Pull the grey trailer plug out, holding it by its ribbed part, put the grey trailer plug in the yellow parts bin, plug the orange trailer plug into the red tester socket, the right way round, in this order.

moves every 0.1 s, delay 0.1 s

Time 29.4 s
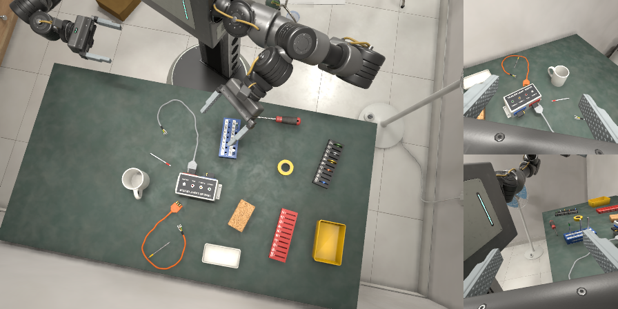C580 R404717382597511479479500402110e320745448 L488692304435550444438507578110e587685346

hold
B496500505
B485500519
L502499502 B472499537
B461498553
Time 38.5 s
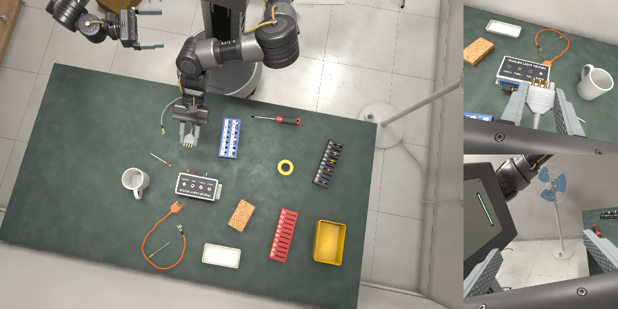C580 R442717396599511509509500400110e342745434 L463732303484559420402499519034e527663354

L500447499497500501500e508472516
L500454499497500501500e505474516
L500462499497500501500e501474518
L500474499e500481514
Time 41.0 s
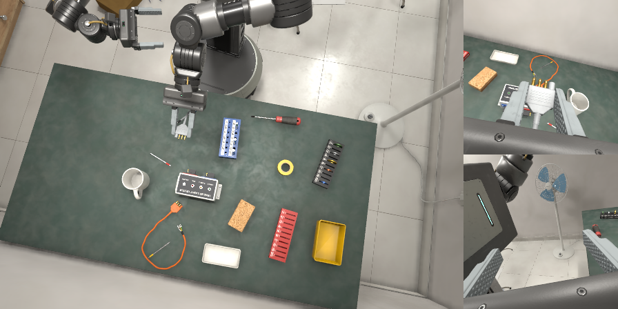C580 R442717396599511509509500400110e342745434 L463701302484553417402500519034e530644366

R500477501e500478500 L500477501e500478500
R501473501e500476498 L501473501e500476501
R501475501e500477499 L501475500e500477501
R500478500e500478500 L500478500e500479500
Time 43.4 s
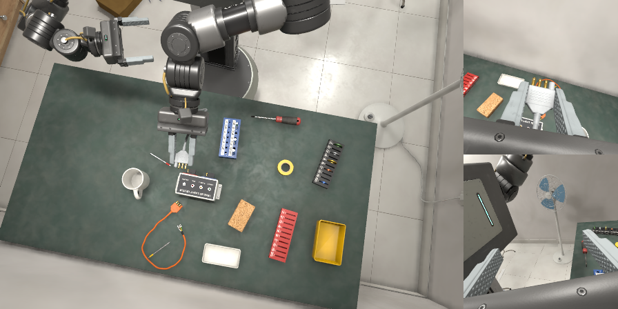C580 R440692367598511517517500402110e338720401 L469677274491553416401500511034e531619346

B567501526
B567501527
B564501526
B560501525
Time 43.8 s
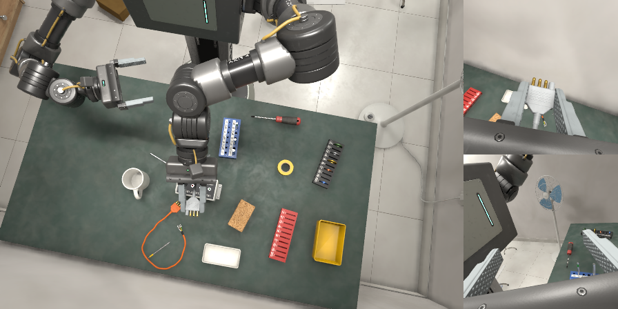C580 R441692336596511524525500403110e336720363 L476677246497553415400500503034e533619323

B554501523
B547501519
L500499502 B537501515
B527500510
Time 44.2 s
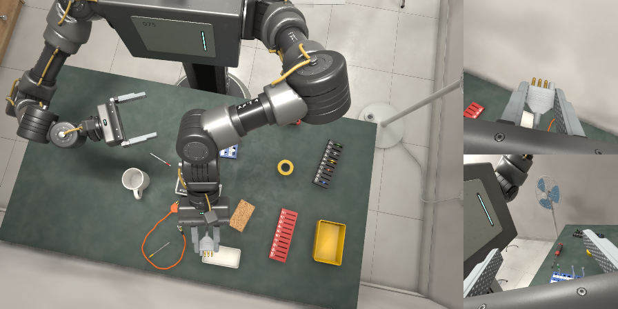C580 R443693312594511531531500405110e337720331 L485678224502553415400500497034e536619304

L499497504 B516500505
hold
hold
hold
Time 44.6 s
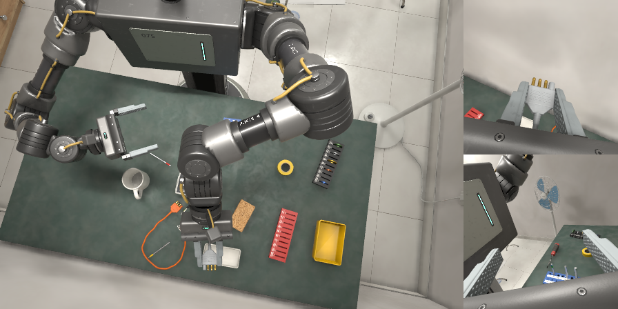C580 R444692306594511532532500405110e338720321 L486677219504553415400500496034e537619297

hold
hold
hold
hold
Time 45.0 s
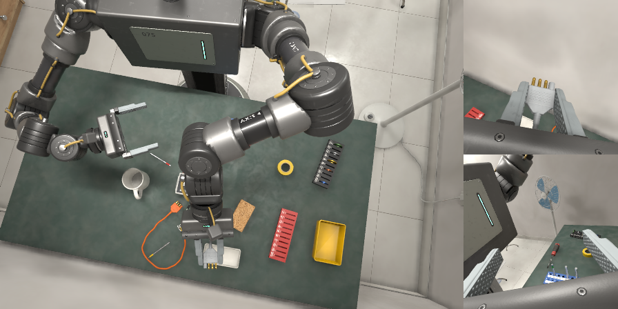C580 R444692306594511532532500405110e338720321 L486677219504553415400500495034e537619297

hold
hold
hold
hold
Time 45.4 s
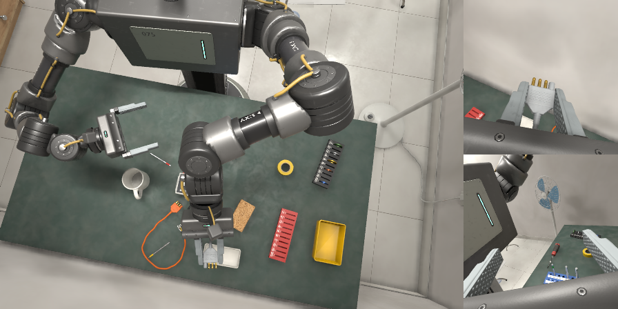C580 R444692307594511532532500405110e338720320 L487677220504553415400500495034e537619298

hold
hold
L505500500
L511501499
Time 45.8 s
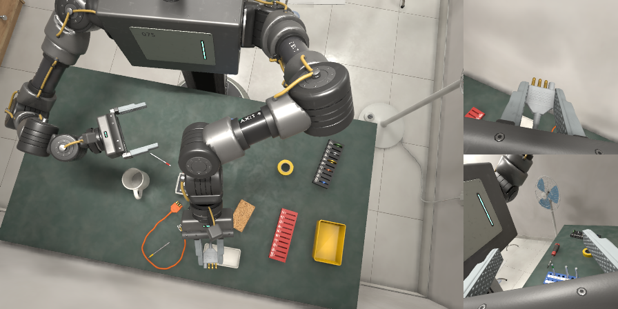C580 R444692307594511532532500405110e338720320 L487677220504553415400500495034e537619298

L521502496501501500500
L531502494
L542503493501501500500
L549504493502501500500
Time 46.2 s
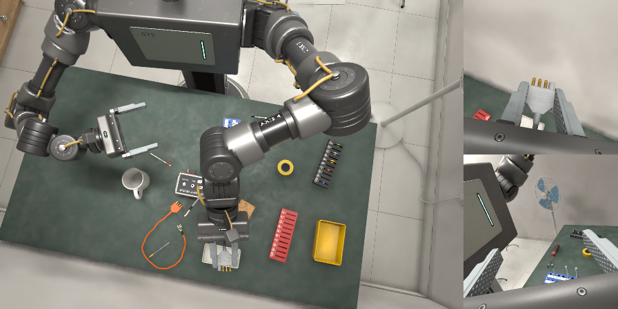C580 R444692307594511532532500405110e338720321 L497678218503554416400500496034e546621298

L552504492502502501500e550512512
L553504491e548513515
L553503491501501500500
L553504492502501500500
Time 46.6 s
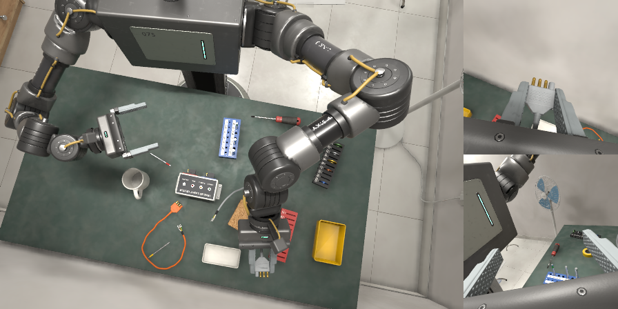C580 R444692307594511532532500405110e338720321 L522680213501556417400500498034e571628304

L553504492502502500500
L553504491
L553504491501501500500e530516517
L553504491501501500500e527515517
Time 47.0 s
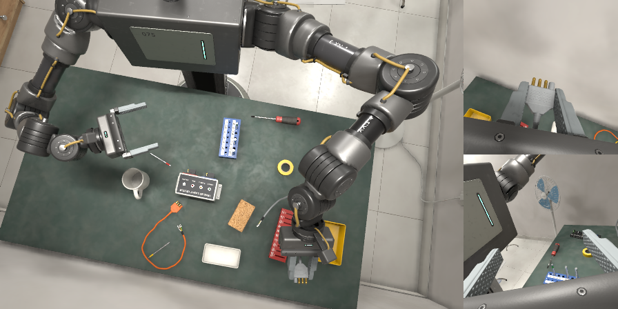C580 R444692307594511532532500405110e338720321 L542682210500558418400500500034e584635310

L552503492501501500500e524515516
L552504492501501500500e521520512
L551508492502501500500e519523509
L549515492503501500500e514520506
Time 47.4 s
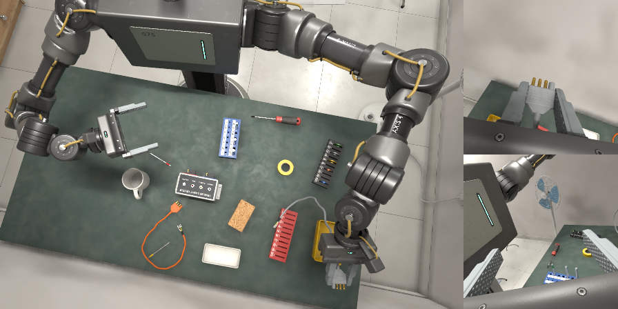C580 R444692307594511532532500405110e338720320 L568684206498560420400500503034e596645317

L540529494504501500500e508516501
L528542497506500499500
L516549498508500499500
L509553500509500500500
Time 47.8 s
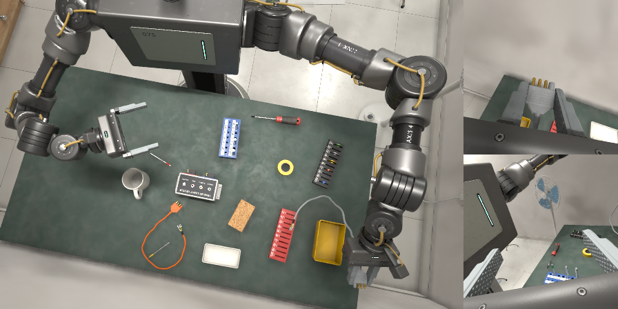C580 R444692307594511532532500405110e338720320 L580698204498565424400500503034e598650317

L505555501508500500500e498523487
L504555501508500500500
L504555502509500500500
L503554502509500499500
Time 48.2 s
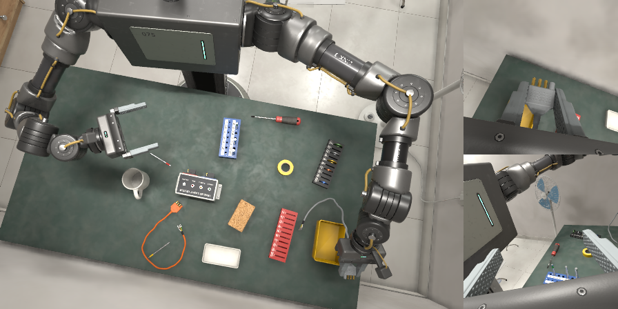C580 R444692307594511532532500405110e338720320 L583722204497574433400499504034e597659312

L502555502508500499500
L502554501508500500500
L504554502508500500500
L504551502508500500500
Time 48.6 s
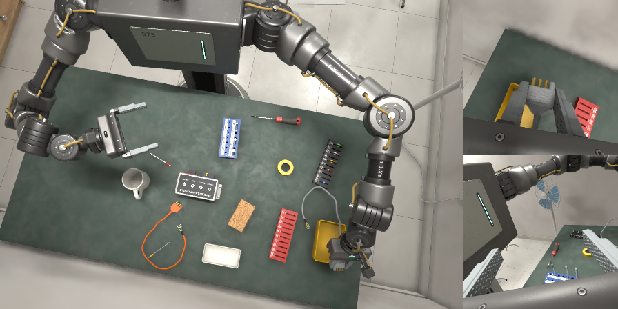C580 R444692307594511532532500405110e338720320 L584745205497582443400500504034e593668304

L503545502507500499500
L502536501506500499500
L501525501
L500514501502499500500
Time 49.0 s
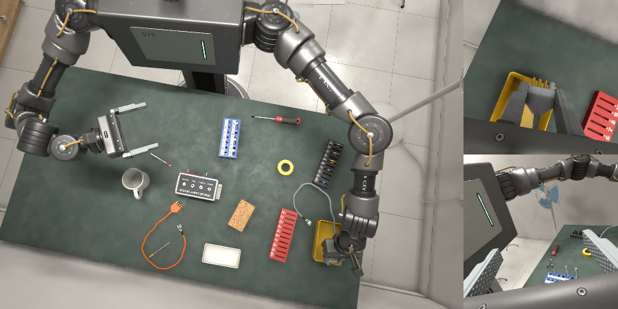C580 R444692307594511532532500405110e338720320 L585764205498588452400500504034e586678297

L501506501
hold
hold
hold
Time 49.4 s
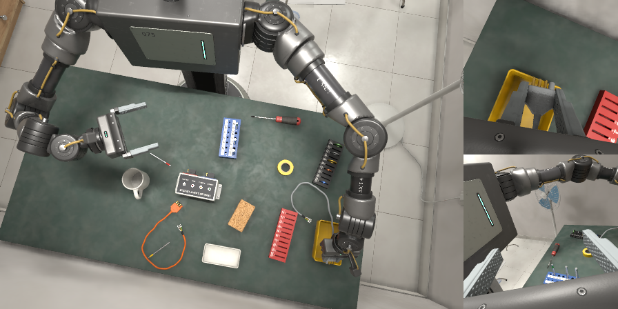C580 R444692307594511532532500405110e338720320 L586767205498588453400500503034e584680296

hold
hold
L501503502
L503508503
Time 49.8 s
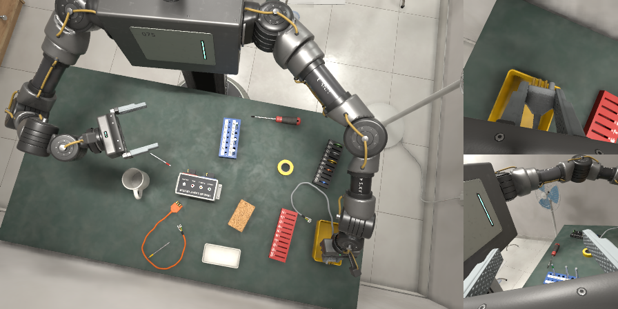C580 R444692307594511532532500405110e338720320 L586766205498588453400500503034e584680296

L506516504
L508522505500499500500
L507526505
L504527503
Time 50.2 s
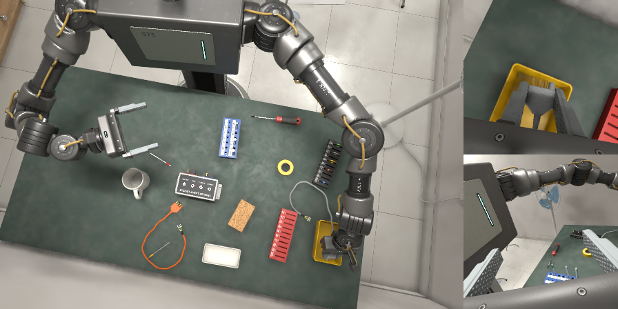C580 R444692307594511532532500405110e338720321 L588774207499588453400500502034e584684297

L501527501
L500525501
L500519501
L500512500500499499512
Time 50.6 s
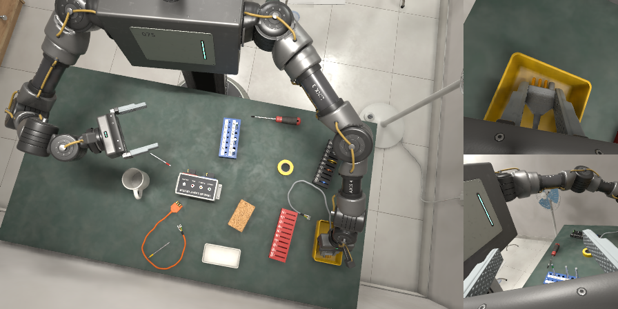C580 R444692307594511532532500405110e338720320 L589786208499588453400500502034e581694295

L500505500
L500501500500500500500
hold
hold
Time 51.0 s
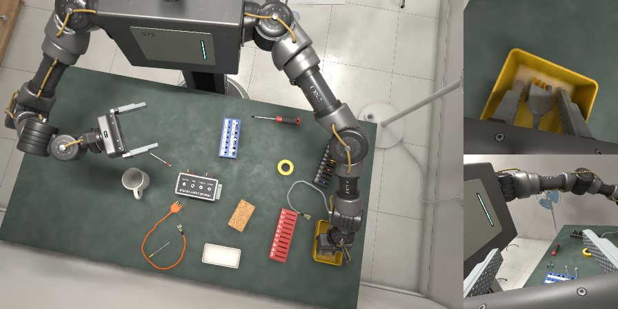C580 R444692307594511532532500405110e338720320 L589788208499588453400500502046e580695295

hold
R500500500500500500460 L500499500
R500502499499500501460 L500495501
R500505497498499503460 L500488501
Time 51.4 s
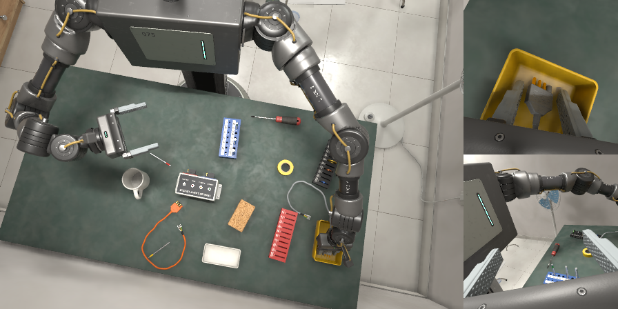C580 R444692307594511532532500405110e338720320 L589787208499588453400500502046e580695295

R500510494497498506500 L500477502
R500515491495498509464 L500467502e512471505
R500520488493497512500 L500457503
R500524485492496514500 L500449505
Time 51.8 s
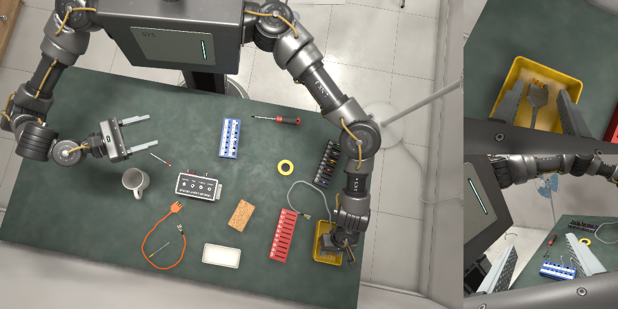C580 R444698303591523534535497406061e339715317 L589776209500588453400500502046e584687297

R500526484491496515500 L500446509498500500500
R500526484491496515500e507468482 L500448514496500500500
R500526484491496516500e507464483 L500451523493500501500
R499526484490497516500e508464484 L499454530491500501500e539489548
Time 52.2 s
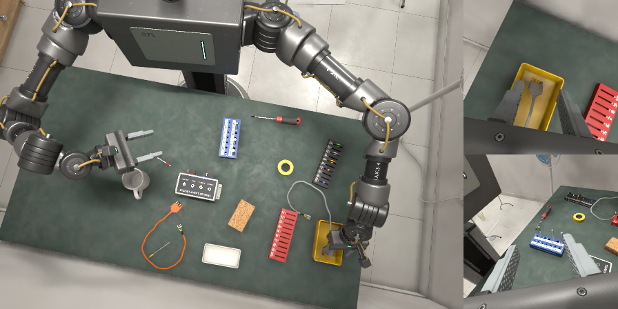C580 R444709296582545535542494410060e342704309 L589754213500586449400501502046e594672305

R499526483490496516500e510462485 L500456534488500501500e540497554
R499526482491496515500e512461486 L500460534487500500500
R498526481491496515500e515461486 L499466531489500500500
R497526481491497515500e517464487 L498473525491501501500
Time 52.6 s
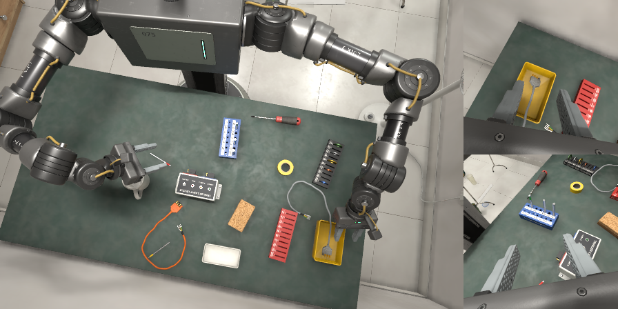C580 R444720289567567532549492413060e346688303 L589736228500576435400501501046e609669327

R498526480490497515500e521467488 L499481517493501501500
R498527480490496516500e526475486 L500488510496500500500
R498527481491496516500e528476487 L500495505
R498526480491496515500e531476489
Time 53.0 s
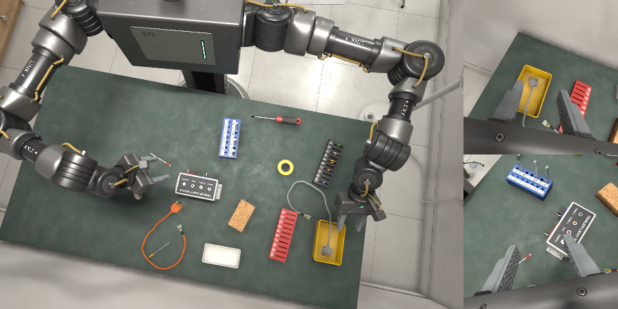C580 R443732281548584525556492418060e355674297 L588728234499570428400500502046e615672340

R498527479490496515500e534482489
R498526480490496515500e537484490 L500500500
R498525480490496515500e538487491
R497527479491496515500e538494492
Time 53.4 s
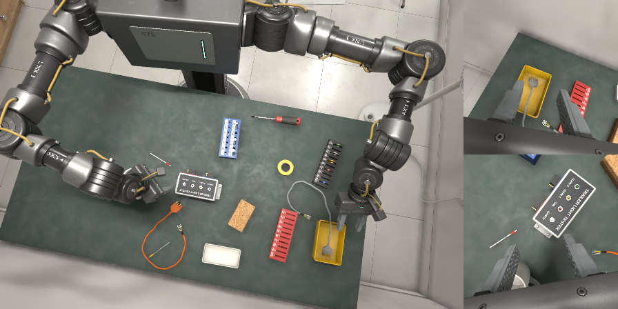C580 R442744272526595515563495422060e370666292 L588728235499570428400500502046e615671340

R498529477491497515500
R498533475491497515500
R500538473492497512500
R501541474495498507500
